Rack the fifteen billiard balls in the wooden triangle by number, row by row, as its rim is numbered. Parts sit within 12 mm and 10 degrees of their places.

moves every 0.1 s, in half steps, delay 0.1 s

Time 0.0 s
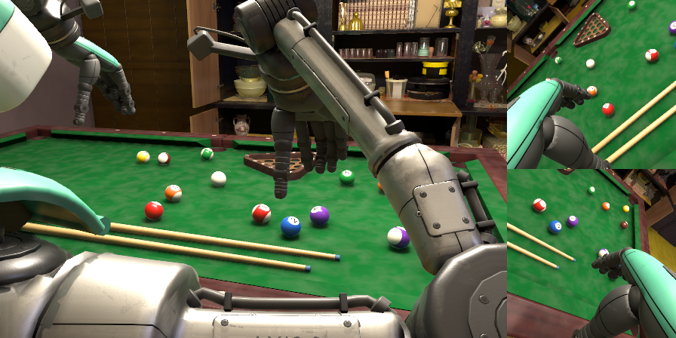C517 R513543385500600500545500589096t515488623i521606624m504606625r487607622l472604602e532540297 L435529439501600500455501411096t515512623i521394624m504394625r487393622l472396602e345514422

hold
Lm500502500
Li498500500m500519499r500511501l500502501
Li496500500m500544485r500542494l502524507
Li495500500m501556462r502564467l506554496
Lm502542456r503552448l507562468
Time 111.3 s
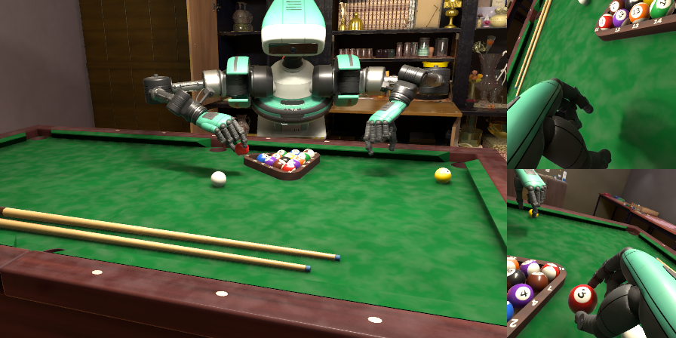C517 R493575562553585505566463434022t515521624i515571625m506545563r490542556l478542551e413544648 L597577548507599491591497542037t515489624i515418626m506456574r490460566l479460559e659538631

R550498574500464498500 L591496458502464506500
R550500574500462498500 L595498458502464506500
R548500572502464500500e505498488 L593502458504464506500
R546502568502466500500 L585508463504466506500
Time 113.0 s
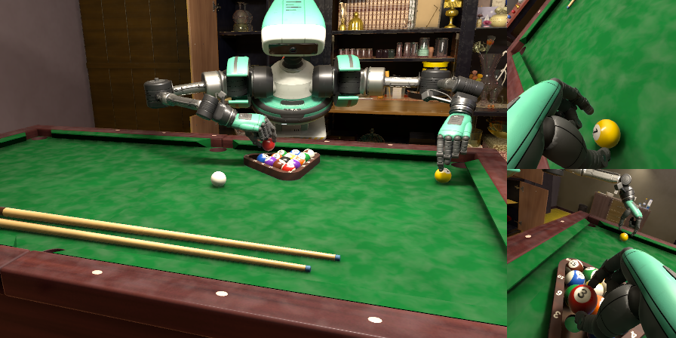C517 R511581590545584530589463473022t515521624i515571625m506545563r490542556l478542551e415547644 L630585533500600499560501580031t515485624i515422626m506456574r490460566l479460559e660541634

R500528502 L500520502t500497500i500505500
R500526502498500500500 L500514500t500497500i500506500
R500524500 Lt500497500i500506500
R500518500 Lt500496500i500506500
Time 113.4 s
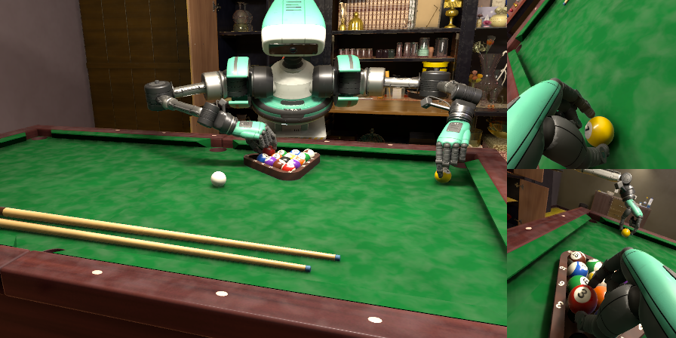C517 R512587591545584530589463473022t515521624i515571625m506545563r490542556l478542551e415549644 L630589533500600499560501580025t515481624i515428626m506456574r490460566l479460559e660542634

R500514500 L500500502t500497500i500504499
R500508500 Lt500491499i501509498m500500498r500500498l500500499
R500504500 Lt501486497i502514496m500500497r500500497l500500497
Lm500500497l501500497
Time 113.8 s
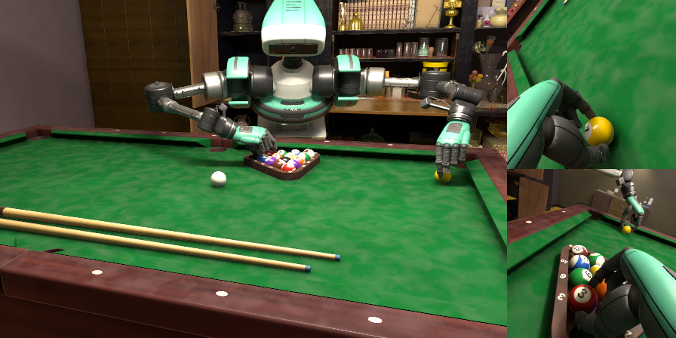C517 R512590590545584530589462473022t515521624i515571625m506545563r490542556l478542551e416549644 L630589533500600499560501580023t515481624i515430625m506456573r490460565l479460558e660542634

Lt501484497i502515497m500500497r500500497
Lt501485497m500500497r500500497l501499498
Rt501511498i502490498r500501500 L500498500m500500497l500500498
R500500500t500504500i500496500 L500478500i501515496m500500497r500500497l500500498
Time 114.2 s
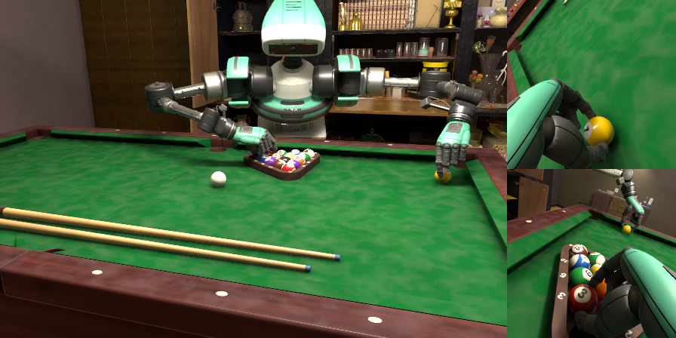C517 R511590590545584530589463473022t515521624i515571625m506545563r490542556l478542551e416549643 L630588533500600499560501580022t515480624i516430626m506456569r490460561l479460555e660542634

Rt500499500i500501500r500499500 L494454502m500500497l500500498e500484500
R500500502t500499500i500501500r500499500 L469434513m500500497r500499497l500499498
R500496502t500498500i500502500 L442430527498502502500
R496484502t500498500i500502500 L417450537500504502500m500500497r500499498l500499498
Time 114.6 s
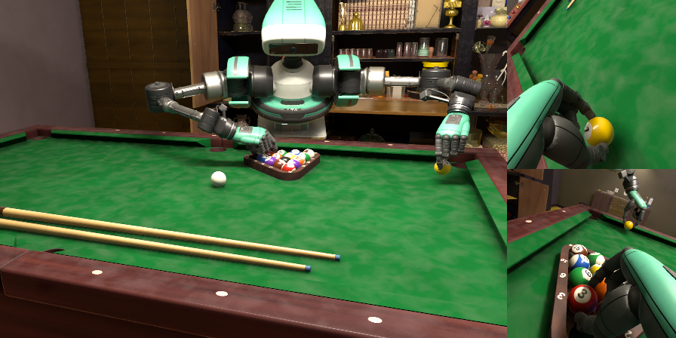C517 R512590590545584530589463473025t515519624i515573625m506545563r490542556l478542551e416549644 L624577535500600498560501580022t515480624i515430625m506456565r490459558l478459552e660539635

R490468499t500494500i500506500m500499502r500500501l500499501 L403474542500504500500
R478454482498504504500t500493500i500509500m500499505r500498503l501498503e496478502 L395490545500504500500
R469448461495508510500i500507500m500498507r500499506l501498505 L395496545500504500500m500499499r500499499
R463452437492510519500m500499507 L395498545e495492488
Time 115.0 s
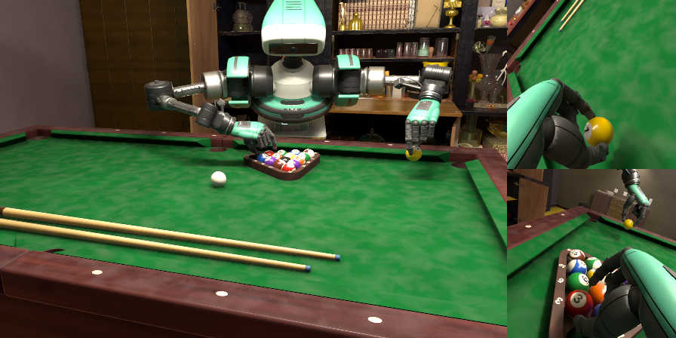C517 R508583588543586528589464472034t515513624i515580626m506544566r490540558l478540553e415546644 L606574543500600498562501578022t515480624i515430625m506456563r490459557l478459551e660539635

R461462421490512523500t500499500m500500506r500500503 L394498547502504502500
R461470413488516525500r500500502l500500502 L394498547500504502500r500498499
R462476411488516525500r500500502 L395500545500504500500
R462478411488516525500m500500501r500500502l500500502e523474458 L395498545500504500500
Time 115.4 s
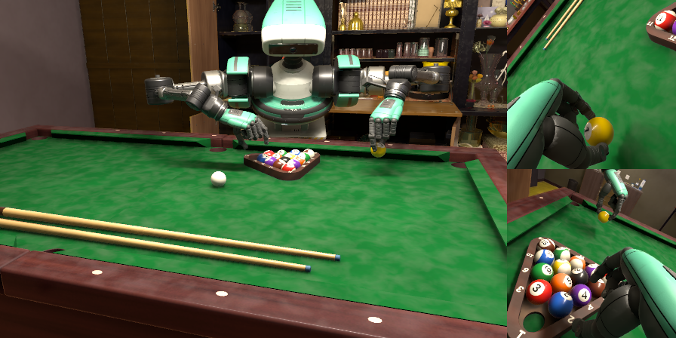C517 R499576568529594517591478465036t515511624i515581625m506544573r490540563l479539557e418542637 L581574554500600498564501577023t515480624i515430625m506455562r490457556l478459551e658537630

R464478409488516525500r500500502l500500502e526472456 L395498545502504500500
R464480411488516525500r500500502e529474457 L396498547500504502500
R465482413488516525500e532476455 L396498547500504502500
R467482420488514523500e531476461 L398498547500504502500
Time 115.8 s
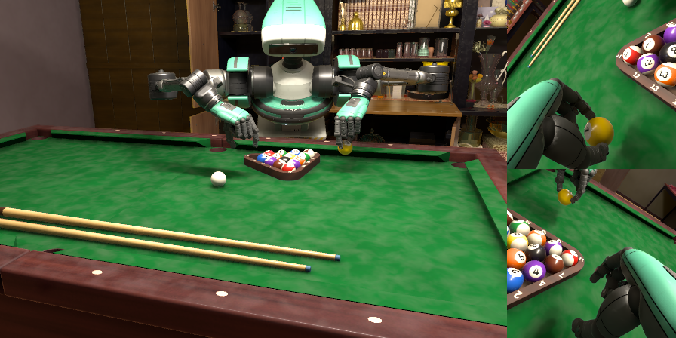C517 R492572551515598508590490457036t515511624i515581625m506543574r490540565l478539559e424536628 L562574562499600499566501575023t515480624i515430625m506455562r490457556l478459551e651535620

R472484430490512519500e529480465 L395500545500504500500e445482438
R477488444491510517500 L395498545500504500500e436482437
R483492459493506513500 L395496545500504500500e427484438
R490494479497504506500 L396498547500504500500e419486441
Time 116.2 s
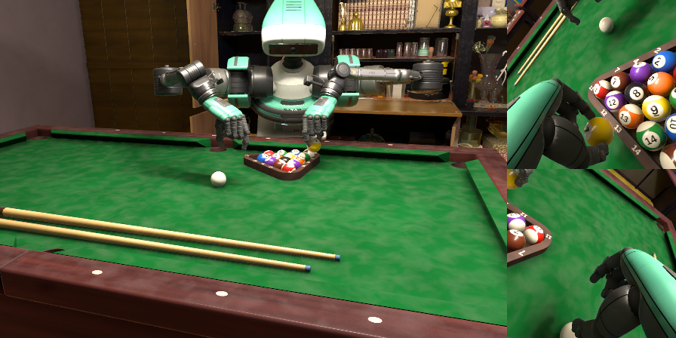C517 R486569537503600501587498450036t515511624i515581625m506543574r490540566l478539559e430533621 L540574572499600499568501573023t515480624i515430625m506455562r490457556l478459551e638532607

R498496494498502502500 L395498545500504502500e413484447
L397500545500504502500e406488452
L397498545498504500500e404486458
L405502542498504500500e405492466
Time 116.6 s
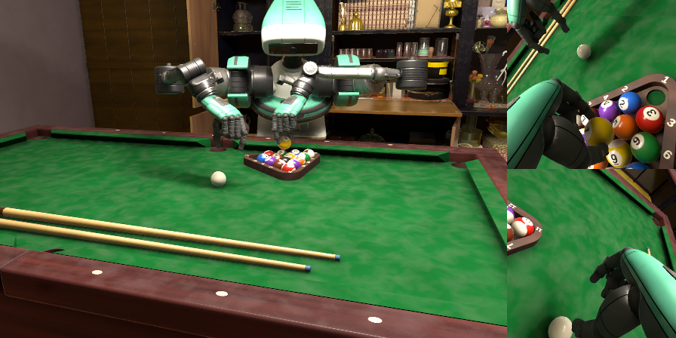C517 R485569536501600500586499449036t515511624i515581625m506543574r490540566l478539559e430533621 L518574581499600499570501571023t515480624i515430625m506455562r490457556l478459551e619529596

L417504537500504502500e416492477
L438512527
L459516517500502502500t500485497
L481510510
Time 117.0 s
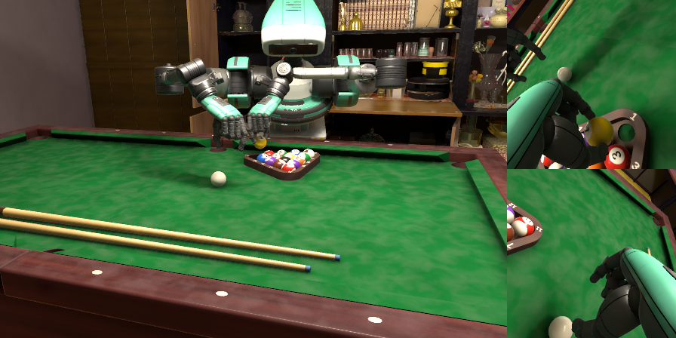C517 R485569535501600500586499449036t515511624i515581625m506543574r490540566l478539559e430533621 L502576588499600500572501570023t515480624i515430625m506455562r490457556l478459551e605529593

hold
hold
L500498500
R500500500 L500502500
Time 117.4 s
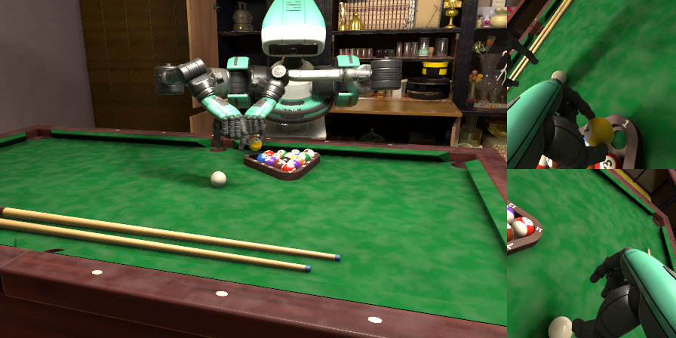C517 R485569536501600500586499449036t515511624i515581625m506543574r490540566l478539559e430533621 L500577589498600499572502569023t515480624i515430625m506455562r490457556l478459551e604529593

L500516504
L501530506500502498500
L501536506
L500536504
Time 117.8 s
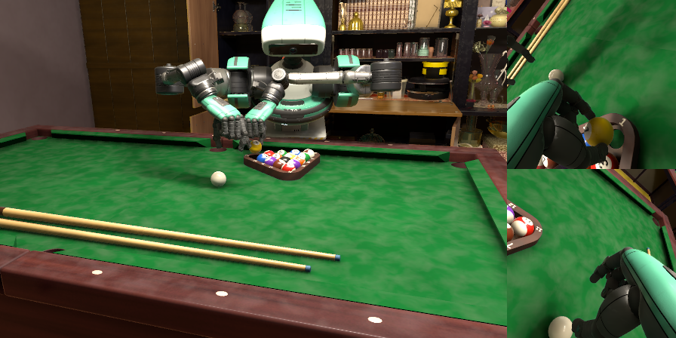C517 R485569535501600500586499449036t515511624i515581625m506543574r490540566l478539559e430533621 L500583589499600499573501569023t515480624i515430625m506455562r490457556l478459551e603532592

L500530502
L500520500
L500510502
hold
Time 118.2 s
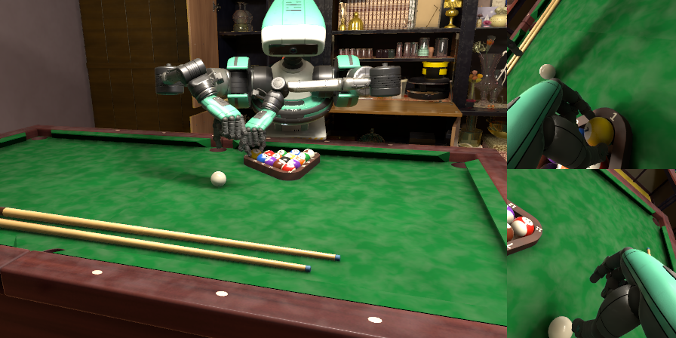C517 R485569535501600500586499449036t515511624i515581625m506543574r490540566l478539559e430533621 L500587589499600499573501569023t515480624i515430625m506455562r490457556l478459551e603534592

hold
hold
L502500500t500489498i502511498
L502502500t500496499i501504499
Lt500501500i500499500
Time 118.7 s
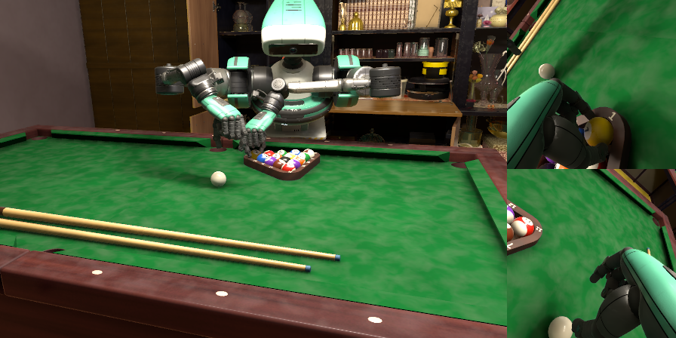C517 R485569535501600500586499449036t515511624i515581625m506543574r490540566l478539559e430533621 L500587590499600499573501569023t515480624i515430625m506455562r490457556l478459551e604534592

L500496500t500501500e500490502
L504482498t500501500i499498500
L509466491t500502500i499496500m500500501
L528458472t500507500i500490500m500501505r500502504l500500503
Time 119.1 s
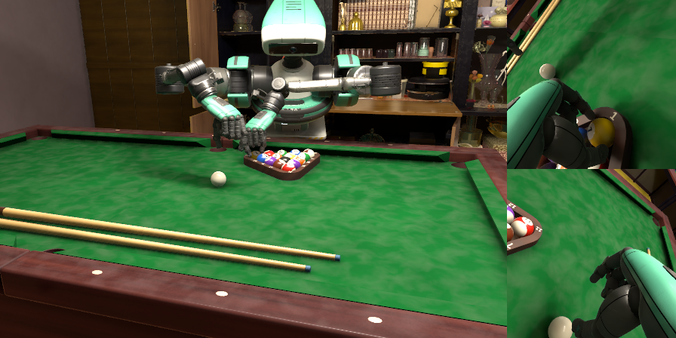C517 R485569535501600500586499449036t515511624i515581625m506543574r490540566l478539559e430532621 L501585589499600499573501569025t515482624i514429625m506455562r490457556l478459551e605532592

L548456448t500507500i500490500m500501506l500501503
L566464430500498500500i501493500m500500506r500502507l501502506
L576472423t501502500m500500506r500500504l500501504
L580480421500498500500m500500506r500500502l500500503e570498526
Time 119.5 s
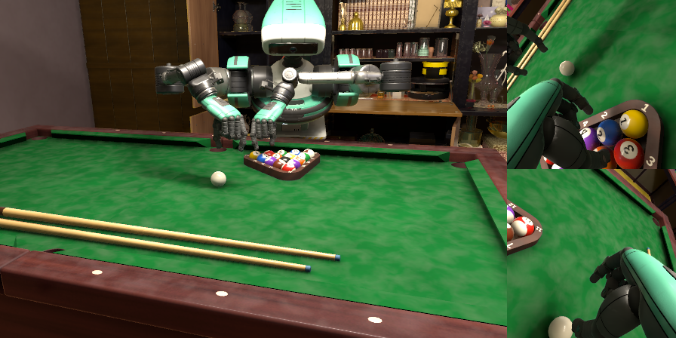C517 R485569535501600500586499449036t515511624i515581625m506543574r490540566l478539559e430532621 L512577578499600499572501569037t514489624i515419625m506456569r490459561l478460556e618531596

L580484421500498500500r500500502l500500502
L577484419
L577484419500498500500
L577484419500496500500r500500502l501500501
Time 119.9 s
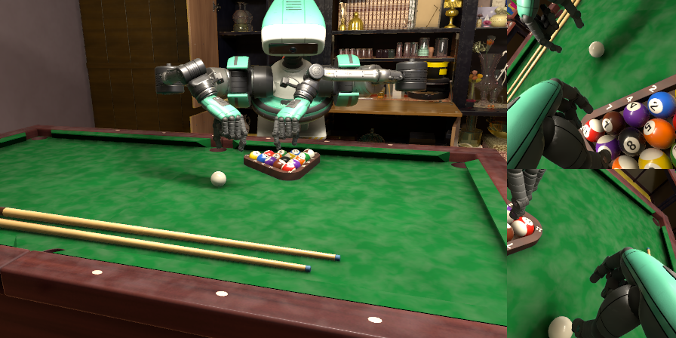C517 R485569535501600500586499449036t515511624i515581625m506543574r490540566l478539559e430532621 L528574561499600499572501570037t515489624i515418625m506456574r490459564l478460558e630532601

L580484421e532502519
L580484421e528500518
L578484421498498500500r500501501e519500512
L570484426
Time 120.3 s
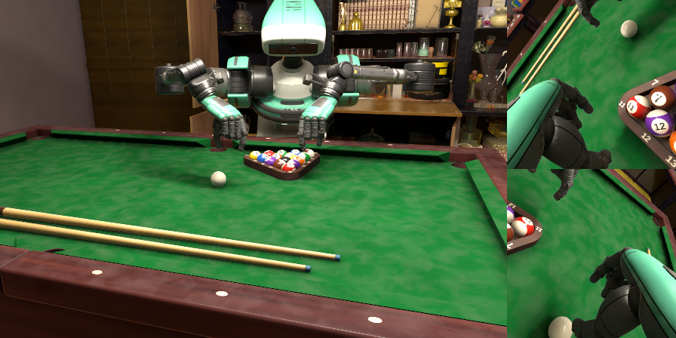C517 R485569535501600500586499449036t515511624i515581625m506543574r490540566l478539559e430533621 L545571544499600499570501571037t515489624i515418625m506456574r490459565l479460559e636533605

L563486434500498498500
L550488450500498498500
L537492463
L520494480
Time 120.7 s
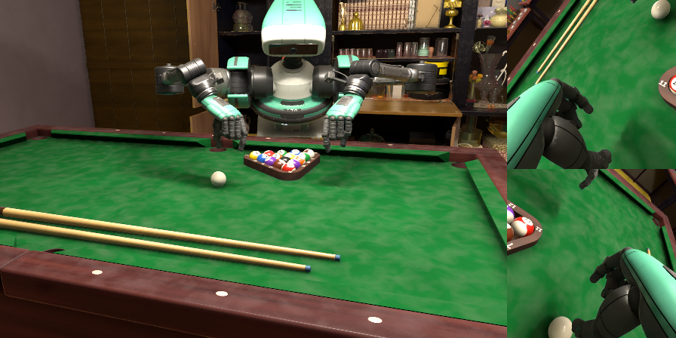C517 R485569535501600500586499449036t515511624i515581625m506543574r490540566l478539559e430533621 L557568531499600499569501572037t515489624i515418625m506456574r491460566l479460559e636534605

hold
hold
hold
L500500500
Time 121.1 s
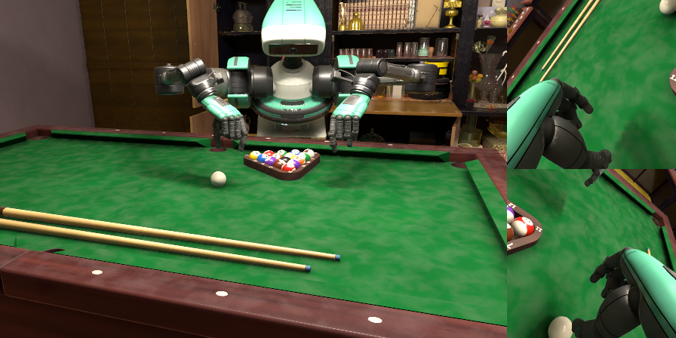C517 R485569535501600500586499449036t515511624i515581625m506543574r490540566l478539559e430533621 L559568530500600499569501572037t515489624i515418625m506456574r491460566l479460559e636534605

hold
hold
hold
hold
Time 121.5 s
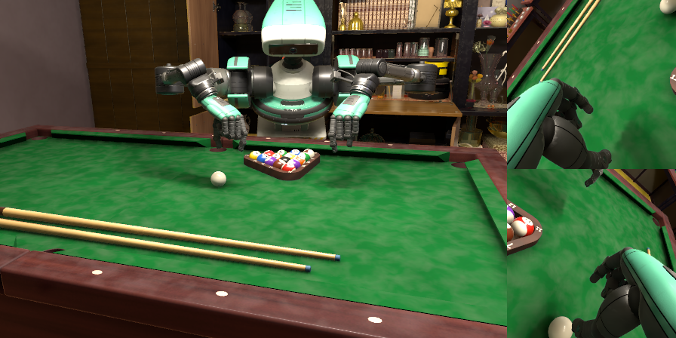C517 R485569535501600500586499449036t515511624i515581625m506543574r490540566l478539559e430533621 L559568529500600499569501572037t515489624i515418625m506456574r491460566l479460559e636534605

hold
hold
hold
hold
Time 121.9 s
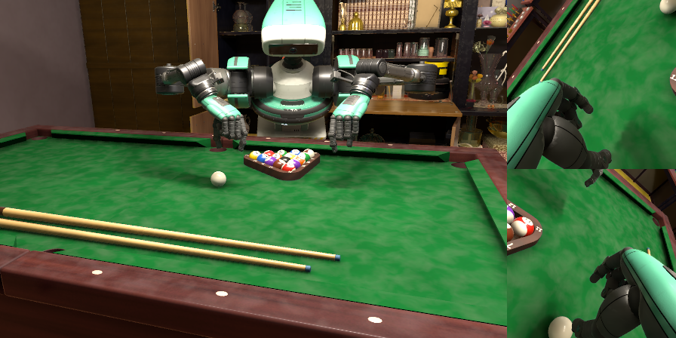C517 R485569535501600500586499449036t515511624i515581625m506543574r490540566l478539559e430533621 L559568529500600499569501572037t515489624i515418625m506456574r491460566l479460559e636534605

done
